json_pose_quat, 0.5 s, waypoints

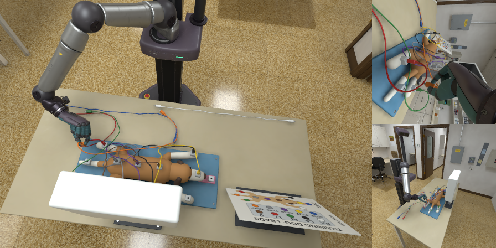R 614 -252 163, 77 19 -61, -15 98 11, 1, tips 17 35 125, 16 58 125, 6 45 63, -10 43 56, -22 42 51. Base. Camera 920 159 1079, -44 0 -90, -12 99 5
{"arm": {"position": [0.614, -0.252, 0.163], "rotation": [0.434, -0.044, 0.896, 0.083], "gripper": 0.001, "thumb": [0.017, 0.035, 0.125], "index": [0.016, 0.058, 0.125], "middle": [0.006, 0.045, 0.063], "ring": [-0.010, 0.043, 0.056], "little": [-0.022, 0.042, 0.051]}, "base": [0.000, 0.000, 0.000]}

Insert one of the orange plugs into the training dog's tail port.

{"arm": {"position": [0.617, -0.252, 0.164], "rotation": [0.438, -0.042, 0.895, 0.076], "gripper": 0.000, "thumb": [0.017, 0.043, 0.122], "index": [0.017, 0.050, 0.123], "middle": [0.006, 0.045, 0.062], "ring": [-0.010, 0.044, 0.056]}}
